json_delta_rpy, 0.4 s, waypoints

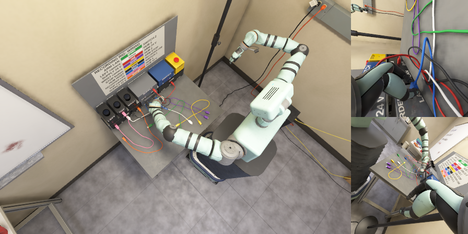R 399 -368 237, 0 0 -100, 27 96 0, 13, tips 12 21 105, 13 57 105, 5 36 62. L 650 152 43, 58 -5 -81, 8 100 -1, 5, tips 13 -26 104, 15 -50 106, 5 -38 52. Base. Camera 198 557 1304, 19 -29 -94, -74 -67 6

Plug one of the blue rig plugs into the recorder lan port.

{"right": {"position": {"x": -0.1, "y": 0.0, "z": 0.0}, "thumb": {"thumb_x": 0.1, "thumb_y": -0.2, "thumb_z": 0.0}, "index": {"index_x": -0.1, "index_y": 0.5, "index_z": 0.0}, "middle": {"middle_x": -0.1, "middle_y": 0.2, "middle_z": -0.1}}, "left": {"position": {"x": 13.1, "y": -3.6, "z": -0.8}, "rotation": {"roll": -0.4, "pitch": 0.1, "yaw": 0.0}, "grip": 0.00, "thumb": {"thumb_x": 2.1, "thumb_y": -16.7, "thumb_z": -5.6}, "index": {"index_x": 1.8, "index_y": 17.9, "index_z": -7.2}, "middle": {"middle_x": 0.0, "middle_y": 0.0, "middle_z": -0.1}}}
